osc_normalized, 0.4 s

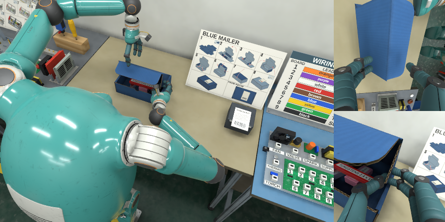R 484 -108 906, 94 27 -22, 33 -88 34, 0, tips 0 -9 144, 12 12 144, -12 4 143. L 480 42 1024, -14 -2 -99, -99 -3 14, 74, tips 0 46 145, 12 -45 147, -12 -45 146. Base. Camera -243 -363 1734, 57 17 -80, 36 -93 5

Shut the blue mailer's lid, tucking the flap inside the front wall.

[0.000, 0.000, 0.000, 0.000, 0.000, 0.000, 1.00, 0.000, 0.000, 0.000, 0.000, -0.008, -0.006, 0.000, 0.007, 0.002, 0.004, -0.020, 0.006, 0.013, 0.011, -0.010, -0.18, 0.000, 0.000, 0.000, 0.000, 0.000, 0.000, 0.000, 0.000, 0.000, 0.000, 0.000, 0.000]
